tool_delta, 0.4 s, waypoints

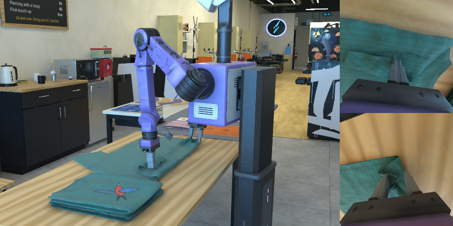R 141 517 2008, -13 99 5, 91 14 -39, 43. L -80 524 1573, 4 100 -2, -39 0 -92, 0. Base. Camera 1346, 0 18 98, 100 0 0

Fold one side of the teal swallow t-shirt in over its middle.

R500495500497500500494 L500500501500500500503 B500500500
